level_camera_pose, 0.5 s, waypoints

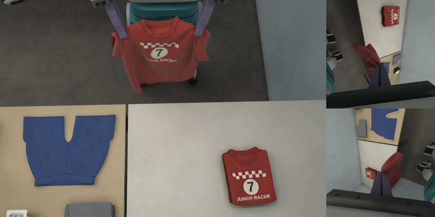R -129 799 490, 31 81 -49, 5 50 86, 3. L 103 800 497, -28 81 -51, 11 -50 -86, 3. Base. Camera 1246, -1 96 29, 100 1 0
R468700373531581451505550586003 L526700374472581449511450414003 B500500500

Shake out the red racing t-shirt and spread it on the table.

R472710377531585457504543590001 L530711378471585456509457410000
